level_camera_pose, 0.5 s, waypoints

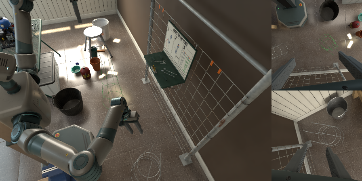R 12 936 389, 38 90 -22, -90 41 13, 55. L -398 550 1068, 0 100 0, -38 0 92, 128. Base. Camera 1959, 1 80 61, 100 -1 0
R503734347538590478410541513055 L400637517500600500462500592128 B500500500

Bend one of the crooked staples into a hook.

R503720347538590478410541513055 L401623517500600500462500593128
